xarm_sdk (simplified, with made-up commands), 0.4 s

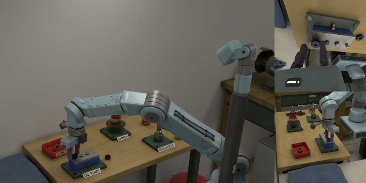R 496 454 86, 0 1 -100, 35 -94 -1, 37. Base. Camera -824 1228 1029, 71 -58 -40, -61 -79 6
arm.set_servo_cartesian([495.8, 454.0, 85.6, -179.4, -0.2, 20.3])
arm.set_gripper_position(438)
base.move(0.0, 0.0, 0.0)

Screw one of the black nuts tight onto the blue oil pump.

arm.set_servo_cartesian([505.8, 456.3, 84.8, -179.7, -0.5, 57.0])
arm.set_gripper_position(440)
base.move(-0.1, 0.0, 0.0)
